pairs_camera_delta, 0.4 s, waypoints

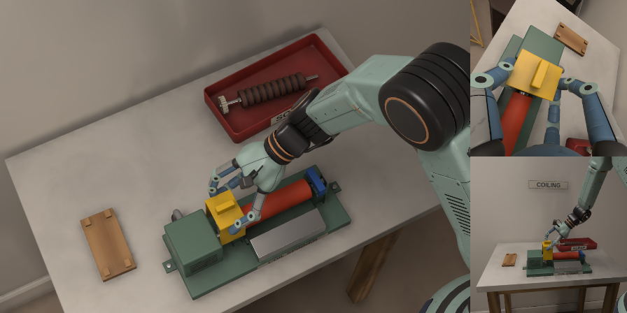R -24 82 1287, -64 60 48, -42 -80 43, 46, tips 0 -59 149, 6 16 145, -5 17 144. Base. Camera 2109, -1 -48 -88

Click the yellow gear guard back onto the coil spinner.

position x=+0 y=+13 z=+24 rotation rx=-0.3 ry=-0.5 rz=+0.3 grip=-16 thumb thumb_x=+0 thumb_y=+50 thumb_z=-11 index index_x=-14 index_y=-26 index_z=-16 middle middle_x=+14 middle_y=-25 middle_z=-15 | base forward=+0 left=+0 turn_left=+0.0
